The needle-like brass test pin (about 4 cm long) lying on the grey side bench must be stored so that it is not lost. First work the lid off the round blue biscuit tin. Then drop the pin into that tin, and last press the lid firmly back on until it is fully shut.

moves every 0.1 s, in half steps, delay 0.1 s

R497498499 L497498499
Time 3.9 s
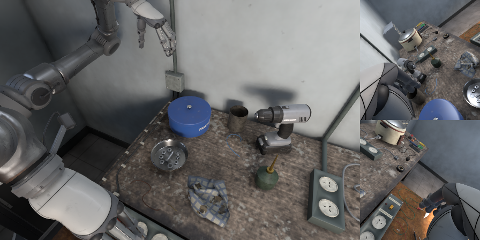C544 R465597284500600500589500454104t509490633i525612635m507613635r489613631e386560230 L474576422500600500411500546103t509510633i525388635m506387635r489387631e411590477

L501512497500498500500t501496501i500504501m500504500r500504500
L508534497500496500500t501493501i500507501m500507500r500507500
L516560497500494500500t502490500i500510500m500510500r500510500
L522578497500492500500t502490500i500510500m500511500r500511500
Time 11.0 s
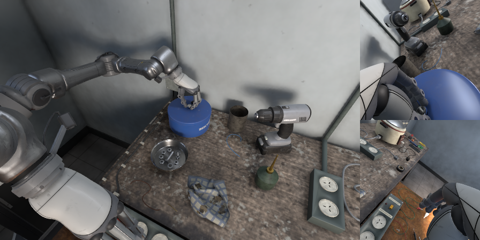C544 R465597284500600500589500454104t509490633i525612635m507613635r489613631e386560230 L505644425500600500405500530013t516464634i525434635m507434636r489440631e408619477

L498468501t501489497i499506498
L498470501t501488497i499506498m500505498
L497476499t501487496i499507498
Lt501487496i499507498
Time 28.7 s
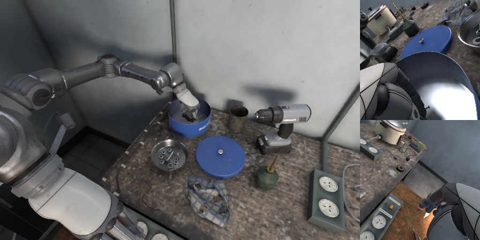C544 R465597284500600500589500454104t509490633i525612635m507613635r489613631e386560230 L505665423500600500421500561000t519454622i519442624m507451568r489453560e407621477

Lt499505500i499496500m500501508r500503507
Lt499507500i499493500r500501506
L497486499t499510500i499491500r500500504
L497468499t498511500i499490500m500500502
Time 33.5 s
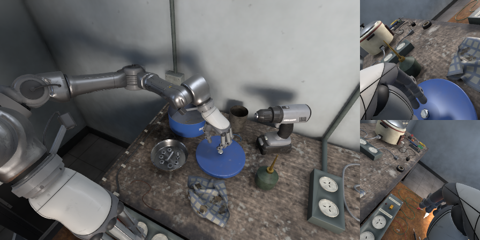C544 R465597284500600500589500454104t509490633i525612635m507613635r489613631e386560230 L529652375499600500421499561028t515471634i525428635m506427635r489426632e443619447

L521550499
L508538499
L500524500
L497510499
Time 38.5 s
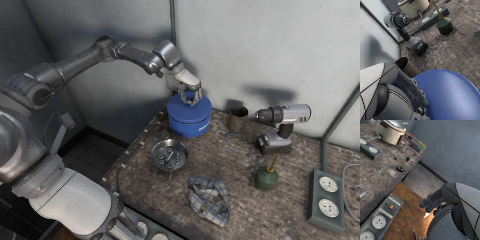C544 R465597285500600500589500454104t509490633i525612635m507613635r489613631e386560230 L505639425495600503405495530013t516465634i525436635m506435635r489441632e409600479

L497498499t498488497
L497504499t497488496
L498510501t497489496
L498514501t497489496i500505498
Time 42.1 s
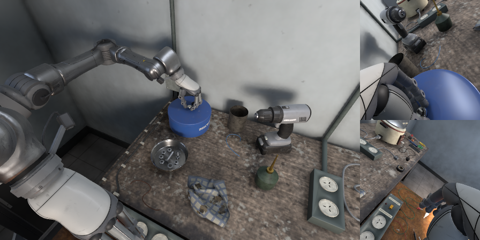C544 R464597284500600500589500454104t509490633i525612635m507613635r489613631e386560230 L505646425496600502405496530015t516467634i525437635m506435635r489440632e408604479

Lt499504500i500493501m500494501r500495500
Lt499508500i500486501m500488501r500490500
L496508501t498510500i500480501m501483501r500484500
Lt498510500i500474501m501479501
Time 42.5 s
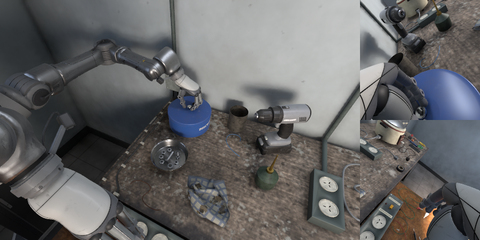C544 R464597284500600500589500454104t509490633i525612635m507613635r489613631e386560230 L505646425496600502405495530025t515473634i524433634m506430634r489432632e408604479

Lt498510500i500472500m501477500r500488500
L498508501t498510499i500471499m500477499r500487500
Lt499506499i500476498m500482499
Li501482499m500489500
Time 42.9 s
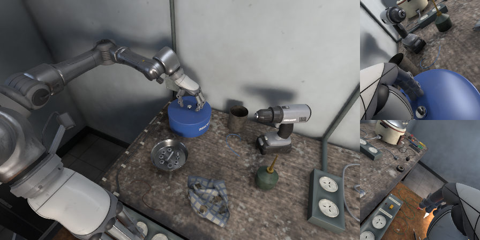C544 R464597284500600500589500454104t509490633i525612635m507613635r489613631e386560230 L505646425496600502405496530062t513485634i524408634m507406633r488415632e408604479

Lt500501500i501490500m500495501
Li501505502m500497502
Li500514503m500498503
Li500515502m500500503
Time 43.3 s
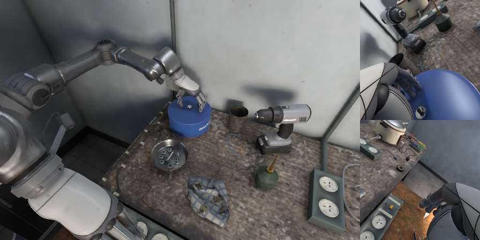C544 R464597284500600500589500454104t509490633i525612635m507613635r489613631e386560230 L505646425497600502405496530070t512487634i525397634m507404633r488411632e408604479

Li500516501m500501503
Li500515500m500501502
Li499514500m500502502
Li499509500m500503502
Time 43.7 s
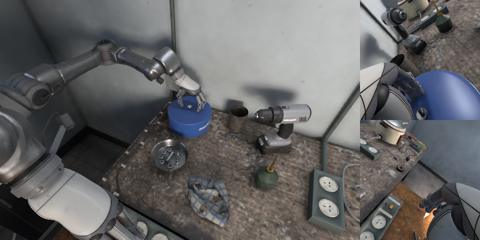C544 R464597284500600500589500454104t509490633i525612635m507613635r489613631e386560230 L506645425497600502405497530061t512487634i525413635m506406635r488411632e408604479

Li500503500m500504502
L494512502i500496500m500505501
L494506502i500494500m500506501
L492494503499500504500m500507501
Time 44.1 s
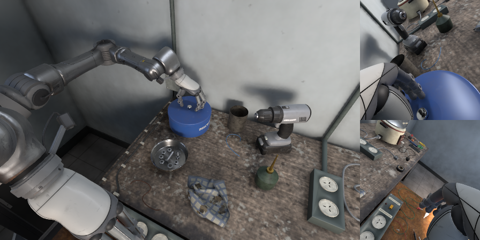C544 R464597284500600500589500454104t509490633i525612635m507613635r489613631e386560230 L506645425498600502405497530059t512487634i525416635m506407636r488411632e408604479

L490472501498500501500i500497500
L485446499497500497500m500505499
L470430491m500500499
L448428484499500498500m500498499
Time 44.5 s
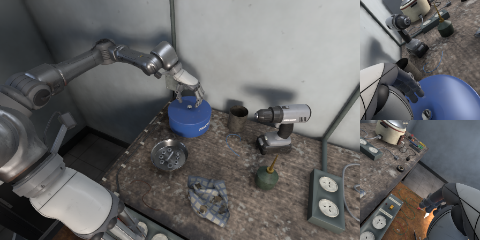C544 R465597285500600500589500454104t509490633i525612635m507613635r489613631e386560230 L504638425499600500405499530058t512487634i525412635m506414636r488411632e407603480

L435430478
L431438477
L436448480
L448460484
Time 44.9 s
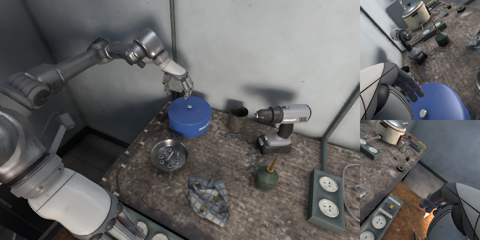C544 R464597284500600500589500454104t509490633i525612635m507613635r489613631e386560230 L491624420500600500405500530059t512487634i525412635m506412636r488411632e403604482

L465472489
L481486494
hold
hold
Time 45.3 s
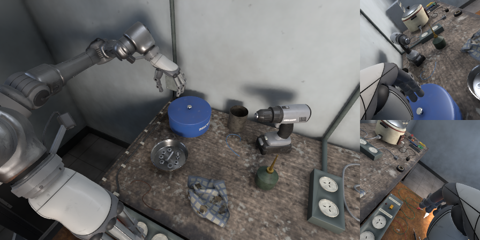C544 R465597284500600500589500454104t509490633i525612635m507613635r489613631e386560230 L485620419500600500405500530059t512487634i525412635m506411636r488411632e401605482

hold
hold
hold
hold
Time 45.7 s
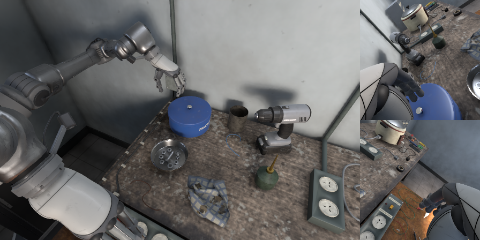C544 R465597285500600500589500454104t509490633i525612635m507613635r489613631e386560230 L485620419499600500405499530059t512487634i525412635m506411636r488411632e401604482

hold
hold
hold
hold
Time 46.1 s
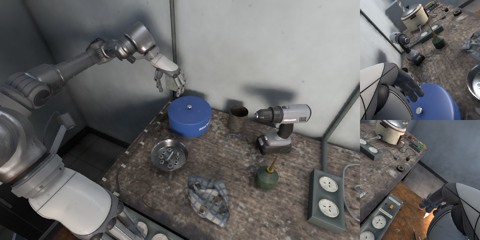C544 R465597284500600500589500454104t509490633i525612635m507613635r489613631e386560230 L485620419499600500405499530059t512487634i525412635m506411636r488411632e401604482

done
